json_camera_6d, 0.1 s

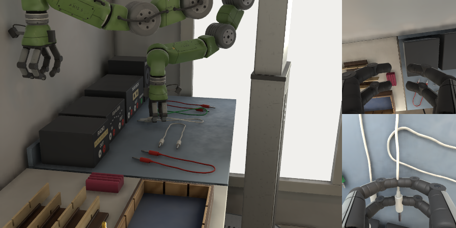R -51 29 1589, -1 95 31, 20 31 -93, 0, tips 18 -6 128, 18 3 128, -18 11 128, -18 -12 128. L -357 -99 1151, -1 95 32, 32 -30 90, 25, tips 18 21 130, 18 -21 130, -18 -21 130, -18 21 130. Base. Camera 546, 1 -95 -31
{"right": {"position": [-0.051, 0.029, 1.589], "rotation": [0.980, -0.053, 0.191, 0.198, 0.306, -0.931], "gripper": 0.000, "thumb": [0.018, -0.006, 0.128], "index": [0.018, 0.003, 0.128], "middle": [-0.018, 0.011, 0.128], "ring": [-0.018, -0.012, 0.128]}, "left": {"position": [-0.357, -0.099, 1.151], "rotation": [-0.947, -0.113, 0.302, 0.322, -0.295, 0.899], "gripper": 0.025, "thumb": [0.018, 0.021, 0.130], "index": [0.018, -0.021, 0.130], "middle": [-0.018, -0.021, 0.130], "ring": [-0.018, 0.021, 0.130]}, "base": [0.000, 0.000, 0.000]}

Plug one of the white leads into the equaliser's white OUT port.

{"right": {"position": [-0.051, 0.014, 1.584], "rotation": [0.980, -0.056, 0.190, 0.198, 0.307, -0.931], "gripper": 0.000, "thumb": [0.018, 0.010, 0.116], "index": [0.018, -0.022, 0.106], "middle": [-0.018, -0.016, 0.108], "ring": [-0.018, 0.016, 0.108]}, "left": {"position": [-0.358, -0.098, 1.151], "rotation": [-0.947, -0.111, 0.302, 0.322, -0.296, 0.899], "gripper": 0.026, "thumb": [0.018, 0.021, 0.130], "index": [0.018, -0.021, 0.131], "middle": [-0.018, -0.021, 0.131], "ring": [-0.018, 0.021, 0.131]}, "base": [0.000, 0.000, 0.000]}
